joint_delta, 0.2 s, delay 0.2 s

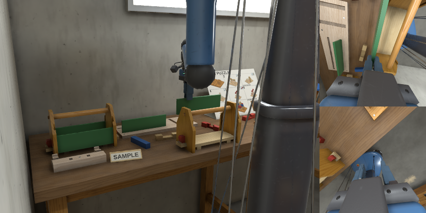R joints 3 -28 126 1 -90 5, 291 -223 157, 14 1 -99, -13 -99 -3, 46. L joints -5 -13 124 0 -111 -63, 345 193 205, 0 1 -100, -93 -37 0, 9. Torso joints 845. Base. Camera -817 426 457, 97 -9 -24, -9 -100 0

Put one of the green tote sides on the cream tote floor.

L495492502503506507491 B500500500
